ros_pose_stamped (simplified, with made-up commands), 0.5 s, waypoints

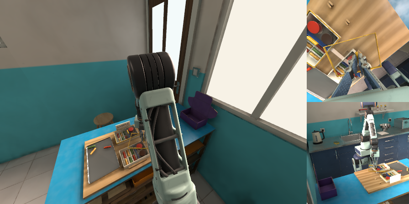R 451 -89 105, 0 1 -100, -51 -86 0, 7. Base. Camera -2 90 687, 75 -42 -51, -49 -87 0
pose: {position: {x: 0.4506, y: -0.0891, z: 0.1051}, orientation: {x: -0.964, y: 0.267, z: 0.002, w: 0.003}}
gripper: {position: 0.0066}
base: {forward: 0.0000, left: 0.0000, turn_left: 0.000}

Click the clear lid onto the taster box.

pose: {position: {x: 0.4279, y: -0.0356, z: 0.1022}, orientation: {x: -0.996, y: 0.090, z: 0.004, w: 0.001}}
gripper: {position: 0.0000}
base: {forward: 0.0000, left: 0.0001, turn_left: 0.000}
